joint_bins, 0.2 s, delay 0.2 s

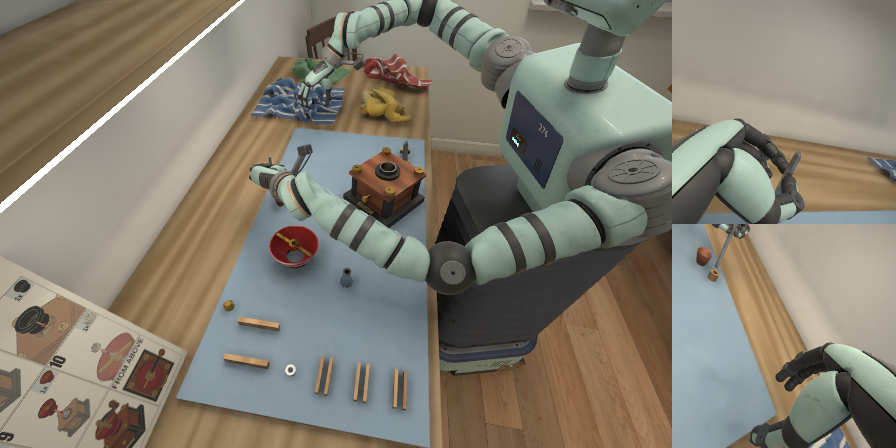R joints 84 89 -66 105 101 -63 44, 569 -321 112, 0 0 -100, 97 25 0, 48, tips 13 9 105, 20 70 106, 5 70 105. L joints 73 22 -31 60 92 -47 54, 693 -57 106, -11 -90 -43, -99 12 1, 0, tips 14 -29 90, 16 -45 92, 5 -37 57. Torso joints 181. Camera 598 555 594, -6 -65 -76, -100 9 0

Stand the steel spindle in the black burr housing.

128 128 128 128 128 128 128 153 128 128 128 128 128 128 128 128 128 126 148 121 179 98 117 197 0 128 128 128 128 128 128 128 127 127 128
